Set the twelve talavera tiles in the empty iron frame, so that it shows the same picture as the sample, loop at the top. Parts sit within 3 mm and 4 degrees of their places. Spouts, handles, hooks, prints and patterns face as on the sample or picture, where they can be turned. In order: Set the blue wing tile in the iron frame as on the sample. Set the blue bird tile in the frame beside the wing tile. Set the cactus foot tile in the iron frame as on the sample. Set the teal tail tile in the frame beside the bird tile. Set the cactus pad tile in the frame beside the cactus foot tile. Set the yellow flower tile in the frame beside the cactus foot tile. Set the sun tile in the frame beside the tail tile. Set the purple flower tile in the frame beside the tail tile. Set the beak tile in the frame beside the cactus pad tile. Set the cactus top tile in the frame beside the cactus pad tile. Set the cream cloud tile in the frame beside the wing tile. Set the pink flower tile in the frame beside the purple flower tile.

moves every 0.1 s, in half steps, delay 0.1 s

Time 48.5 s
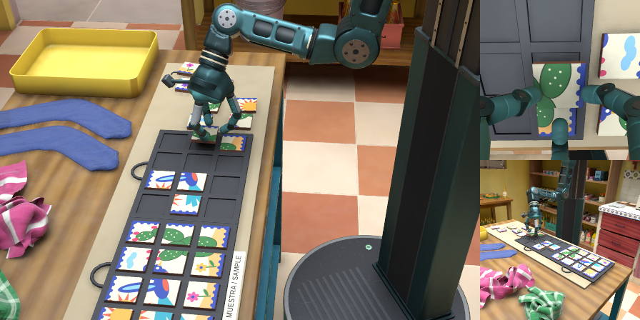C540 R475709524501600500561500580041t500468652i530517652m483510649e550656525

hold
R500500500
hold
R498502501
R494510501501502493500
R492516502500502487500
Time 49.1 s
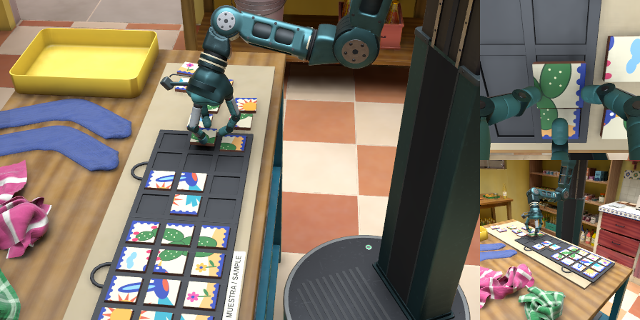C540 R475710524501600500560500580041t500468652i530517652m483510649e550656525

R494516501500502491500
R498512501
R500508500500500500500
Rt500510498
R500502500t500506498i492495497m496502501
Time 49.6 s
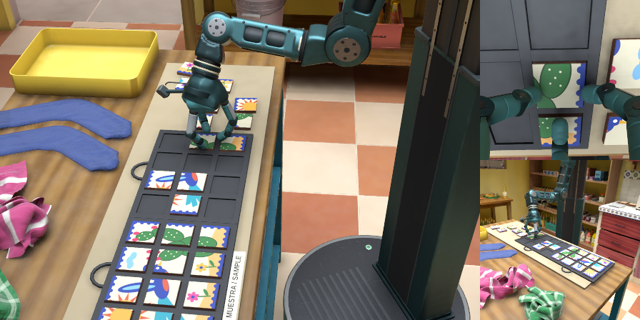C540 R474713524507600500561496579041t500468652i530517652m483510649e546655525

Rt500498500i499500499m488507503
Rt500492500i505503500m484509503
Rt500491500i506503500m487508502
Rt500492500
Rt500497500
